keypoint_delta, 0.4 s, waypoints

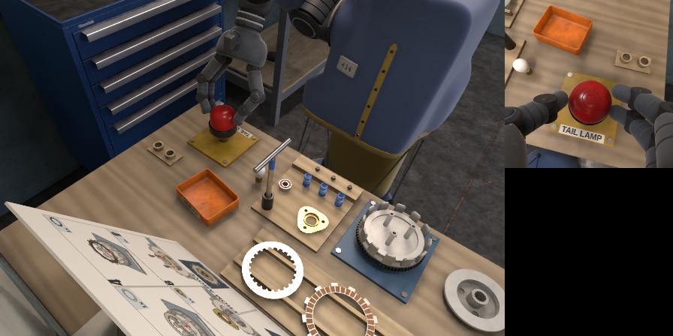R -43 501 628, -26 84 -47, -88 0 48, 54, tips 0 -38 176, 15 38 178, -15 38 178. Base. Camera 598, 3 74 67, 100 -4 0

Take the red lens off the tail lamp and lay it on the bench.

R500500500480500511520500489t500524494i500482496m500482496 B500500500
